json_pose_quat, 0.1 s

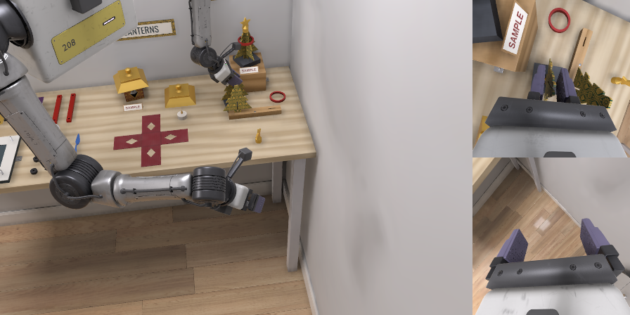R 504 16 297, 3 58 -81, 99 12 12, 94. L 48 578 116, 39 51 -77, 80 -60 0, 23. Base. Camera 1012 -600 1263, -45 54 -72, 79 61 -4
{"right": {"position": [0.504, 0.016, 0.297], "rotation": [0.188, -0.617, -0.725, -0.243], "gripper": 0.094}, "left": {"position": [0.048, 0.578, 0.116], "rotation": [0.151, -0.842, -0.418, -0.307], "gripper": 0.023}, "base": [0.000, 0.000, 0.000]}

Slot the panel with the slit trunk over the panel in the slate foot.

{"left": {"position": [0.040, 0.568, 0.145], "rotation": [0.149, -0.844, -0.413, -0.307]}}
